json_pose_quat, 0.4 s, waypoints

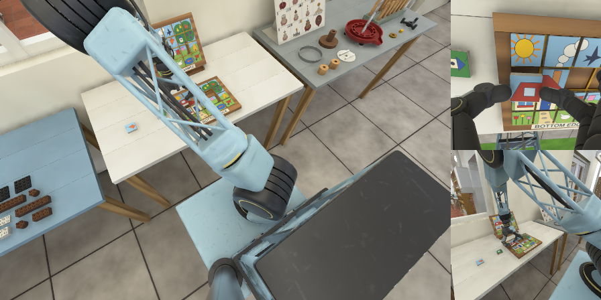R 669 -15 51, -11 -9 -99, -2 -100 9, 39, tips 0 -33 158, 30 112 166, 0 30 160, -30 112 167. Camera -7 168 804, 38 -25 -89, -55 -83 0
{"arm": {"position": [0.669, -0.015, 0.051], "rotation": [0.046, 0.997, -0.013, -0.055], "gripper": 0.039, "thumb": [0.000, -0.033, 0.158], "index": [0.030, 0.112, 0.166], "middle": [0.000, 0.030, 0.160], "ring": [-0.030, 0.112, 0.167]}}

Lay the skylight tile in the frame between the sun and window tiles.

{"arm": {"position": [0.669, -0.016, 0.037], "rotation": [0.046, 0.997, -0.015, -0.055], "gripper": 0.024, "thumb": [0.000, -0.030, 0.157], "index": [0.030, 0.112, 0.167], "middle": [0.000, 0.026, 0.158], "ring": [-0.030, 0.111, 0.167]}}
